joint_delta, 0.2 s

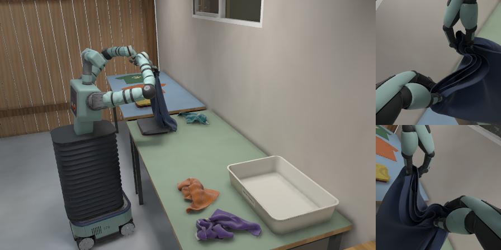R joints 95 52 -36 107 110 -112 85, 511 -74 398, 11 12 -99, 91 39 15, 0, tips 15 52 100, 18 64 105, 3 62 105. L joints 130 58 -79 103 115 -94 88, 504 55 409, 12 7 -99, -96 28 -10, 0, tips 13 -52 100, 18 -64 105, 4 -64 105. Torso joints 215. Base. Camera -311 -2133 939, 43 82 -38, 88 -48 -3

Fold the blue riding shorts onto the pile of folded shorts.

R514507473538516491554500t502518488i499481496m500489496 L488532505552502515510500t504483489i499520495m500509497 B500500500
